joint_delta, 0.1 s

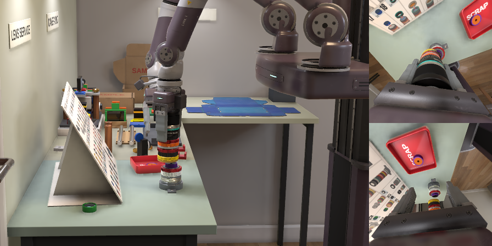R joints 14 42 37 87 55 35 -155, 420 -172 134, 0 48 -87, -100 -1 0, 77. L joints -25 39 30 87 -1 23 166, 428 18 158, 1 0 -100, -64 -77 -1, 60. Torso joints 866. Base. Camera 672 1644 542, -17 -96 -21, -99 17 2

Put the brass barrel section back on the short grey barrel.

R500500500500501500499501 L470498501502508499526490 B500500500
